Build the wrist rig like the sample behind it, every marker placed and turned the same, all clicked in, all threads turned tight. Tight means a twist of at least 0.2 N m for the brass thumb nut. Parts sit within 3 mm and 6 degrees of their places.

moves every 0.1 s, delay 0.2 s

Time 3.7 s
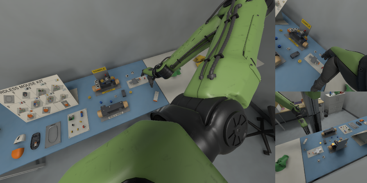C562 R519637349500600500446500584096t515488623i521606624m504606625r487607622e577531334

hold
R500497500501501500500
R500493499504502501500
R500487499507502500500
R501481500510502500500
R503482503511499497500
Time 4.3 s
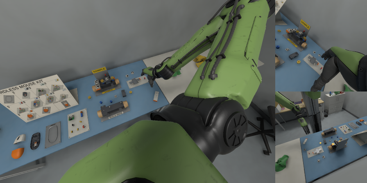C562 R519635349500600505448496585096t515488623i521606624m504606625r487607622e580531332

R507487506511495493500
R509493509510491490500
R509498510509489489500
R509500510508488488500
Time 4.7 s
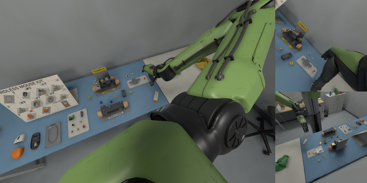C562 R521629352507598521442487580096t515488623i521606624m504606625r487607622e587535328

R509501510508489488500
R509501511507489488500
R509501510507489488500
R509501510507488487500
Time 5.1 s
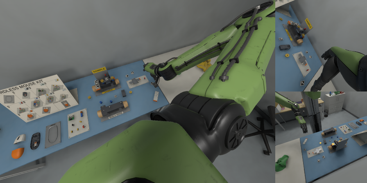C562 R525629356517593532429489570096t515488623i521606624m504606625r487607622e590537326

R509500510507489487500
R509500510507489488500
R509500510507489488500
R510500510507489487500
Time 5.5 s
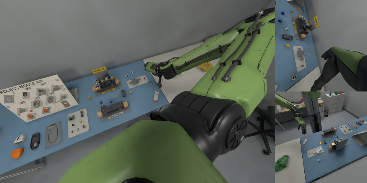C562 R530629361528584546416498555096t515488623i521606624m504606625r487607622e594541323

R510500510507489487500
R508500509506490488500
R506499507505492490500
R504499505504494493500
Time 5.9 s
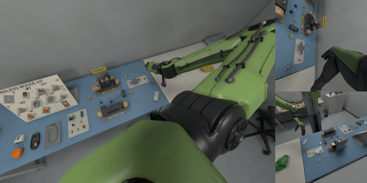C562 R534629366534573559409509541096t515488623i521606624m504606625r487607622e598545319

R503500504503496495500
R503500502501498496500
R501500501501499498500
hold
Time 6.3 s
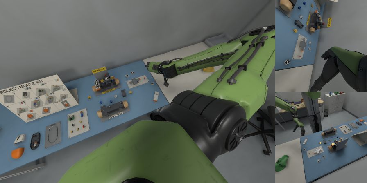C562 R535628368536568564408515536096t515488623i521606624m504606625r487607622e598547319

hold
hold
Rm500498500
Ri498500500m500481499r500489501
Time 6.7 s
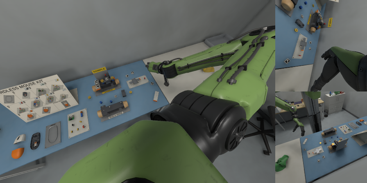C562 R536628368536567565408515536096t515488623i521606624m504606625r487607622e599548318

Ri496500500m500456485r500458494
Ri495500500m502446462r502437467
Rm502460457r503451448
Ri498500500m502484470r502480458
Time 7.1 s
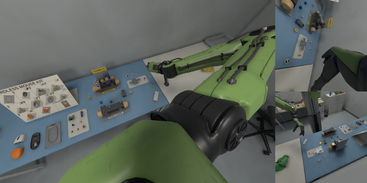C562 R536628368536567564408515536085t515488623i518605624m504571616r487575619e599548318

Rr501497480
Rm500499494r500499493
Rm500500496r500500495
Rm500500497 B500500504
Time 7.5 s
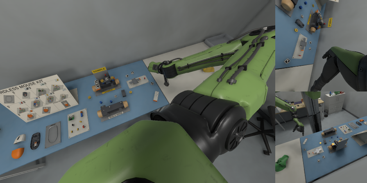C562 R536628368536567564408515536072t515488623i515605624m506544578r490540570e599548318

B500500513
B500500528
B500500542
B500500554
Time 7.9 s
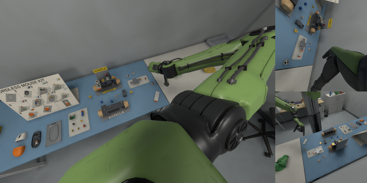C562 R535628368536567565408515536072t515488623i515606624m506544575r490540566e600548317

R498499500 B500500563
R498499500 B500500570
B500500576
B500500578
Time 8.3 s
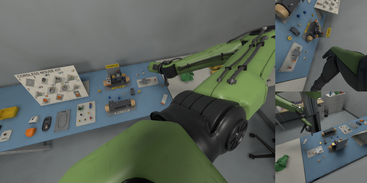C562 R535628368536567564408515536072t515488623i515606624m506544575r490540566e599547318

R499500500500500500500 B500500578
B500500575
B500500570
R500500499 B500500562
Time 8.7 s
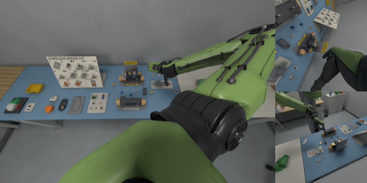C562 R535628368536568564408515536072t515488623i515606624m506544575r490540566e599547318

B500500551
B500500539
B500500526
R501500499 B500500513
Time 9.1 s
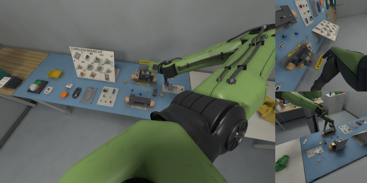C562 R535628368536567564408516536072t515488623i515606624m506544575r490540566e600547317

hold
R501500500
hold
R500500500
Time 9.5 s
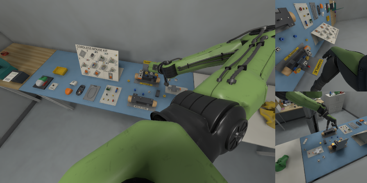C562 R535628368536567564408515536072t515488623i515606624m506544575r490540566e599547318

hold
hold
R502507501498500502500t500502501i500498501
R505516502495500504500t500510502i500490502
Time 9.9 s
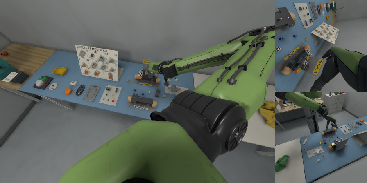C562 R536628368536567564408515536072t515488623i515606624m506544575r490540566e599548318

R510527502492500506500t500512501i500488501
R515535502489500508500t500513501i500489500
R521542500487500510500i500494498
R527545496486501511500i500491488
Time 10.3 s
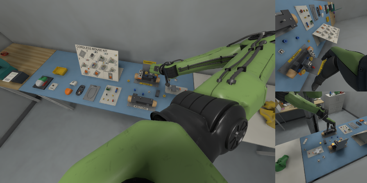C562 R538637369532575559407512535056t515497625i515593627m506544575r490540566e601550316

R531545490486501512500t500501497i501488482
R534542486486501513500t500505493
R537539481486502513500t500510485i500498493
R538535477487502512500t501510487i499501500
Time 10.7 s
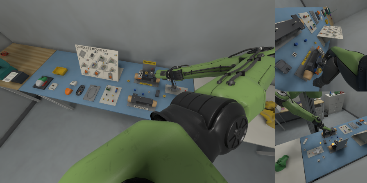C562 R551658365517590540406502534039t516506623i516578609m506544575r490540566e606561307

R539530472488502511500t500509499i501493498m500500498r500500499
R539526469488503511500t499496503i500500499m500500499r501500500
R540521466488503512500t499500496i500500499m500500501r500500501
R540518463489503511500t500506495i501496499m500500499r500500499
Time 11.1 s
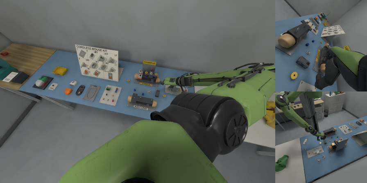C562 R565670355504597525407494537027t516517614i516574607m506544573r490540566e609566300

R539513460490503511500t500499496i500501501m500500501r499500500
R538510458491504511500t500500499i500499500m500499500
R537506456491504510500t500498497i499504501m500500501r500500501
R535502455491504510500
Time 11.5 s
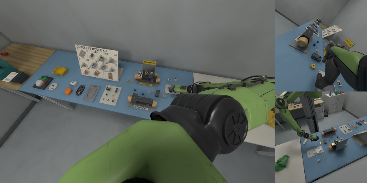C562 R583677337486599509412484544028t516516610i516575607m506543574r490540566e613573287

R533498454492504509500
R532495454492504509500i500501500
R531494452492504508500
R529496453493505507500
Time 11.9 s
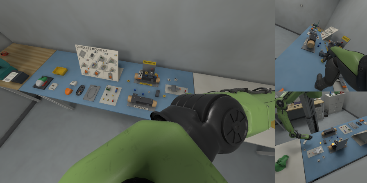C562 R595678320475597500416478550029t516516607i516577608m506544574r490540566e614576279

R522506460495507501500
R514516471496508495500
R506520484498507491500
R501519494499505491500
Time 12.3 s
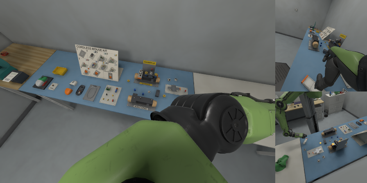C562 R606679301470595494423480561029t516516607i516578608m506544574r490540566e615578268

R499515500499504492500
R499511501499503494500
R499508500500502495500
R499506499500501496500
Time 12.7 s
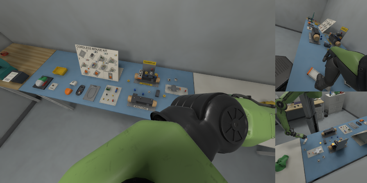C562 R607685299479598494425488565029t516516607i516578608m506544574r490540566e615579265

hold
R500501500
hold
hold
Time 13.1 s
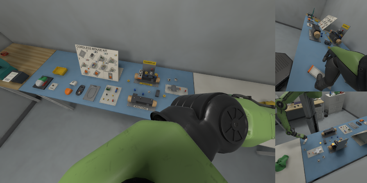C562 R607688299484598494426492566029t516516607i516578608m506544574r490540566e615578265

hold
R499504501501501498500
R499508502501503496500
R498514503501505494500
R498517503502506493500
R498519503502506492500
